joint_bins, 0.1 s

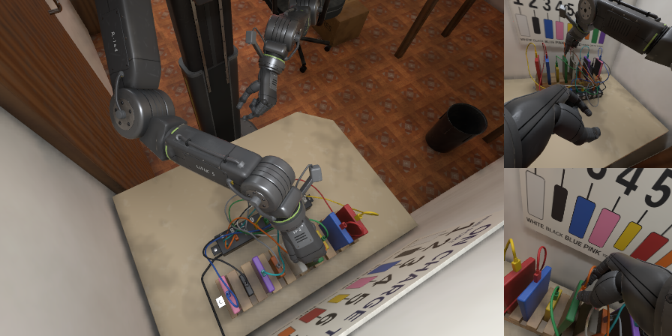R joints 43 26 -36 76 32 -61 44, 667 -177 199, 8 30 -95, 98 -19 3, 1, tips 12 29 105, 13 48 106, 6 38 52, -8 35 47, -18 35 43. L joints 1 13 -50 128 12 -64 66, 314 -116 204, -19 -73 -66, -98 17 10, 12, tips 12 -22 105, 13 -57 105, 5 -36 62, -9 -34 56, -18 -33 50. Torso joints 935. Base. Camera 671 -340 759, -35 25 -90, 57 82 1

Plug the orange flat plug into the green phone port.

128 128 128 127 128 129 128 2 128 128 128 128 128 128 128 128 128 128 128 128 128 128 128 128 128 128 128 128 128 128 39 128 128 128 128 128 128 128 128 128 128 128 128 128 128 128 128 128 128 128
